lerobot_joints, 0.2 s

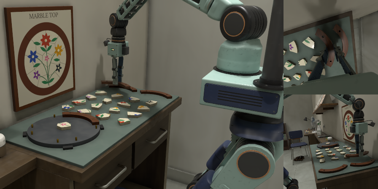R joints 22 63 -4 63 4 54 -25, 617 -256 69, 1 0 -100, -2 -100 0, 24. Torso joints 368. Base. Camera -116 1009 468, 41 -86 -31, -90 -44 4
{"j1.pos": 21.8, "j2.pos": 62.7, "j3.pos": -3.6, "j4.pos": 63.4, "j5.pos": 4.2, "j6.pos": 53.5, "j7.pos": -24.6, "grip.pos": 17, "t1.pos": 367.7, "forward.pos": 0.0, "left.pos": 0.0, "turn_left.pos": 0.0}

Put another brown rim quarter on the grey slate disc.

{"j1.pos": 20.6, "j2.pos": 61.4, "j3.pos": -2.9, "j4.pos": 65.8, "j5.pos": 3.5, "j6.pos": 52.5, "j7.pos": -26.0, "grip.pos": 10, "t1.pos": 367.8, "forward.pos": 0.0, "left.pos": 0.0, "turn_left.pos": 0.0}
